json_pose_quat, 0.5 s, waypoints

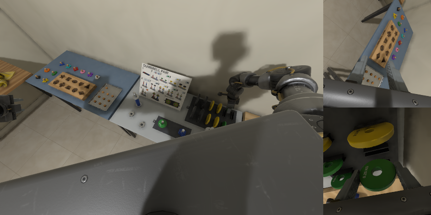R 374 -634 103, -20 -27 -94, 79 -61 1, 70. L 538 609 393, 65 28 -71, 76 -25 60, 40. Base. Head -14 62. Camera 113 -16 861, 46 -11 -88, -24 -97 0
{"right": {"position": [0.374, -0.634, 0.103], "rotation": [0.079, 0.886, 0.433, -0.150], "gripper": 0.070}, "left": {"position": [0.538, 0.609, 0.393], "rotation": [0.112, 0.700, 0.603, 0.365], "gripper": 0.040}, "base": [0.000, 0.000, 0.000], "head": [-0.241, 1.080]}

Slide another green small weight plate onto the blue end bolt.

{"right": {"position": [0.383, -0.454, 0.195], "rotation": [-0.035, 0.930, 0.351, 0.101], "gripper": 0.060}}
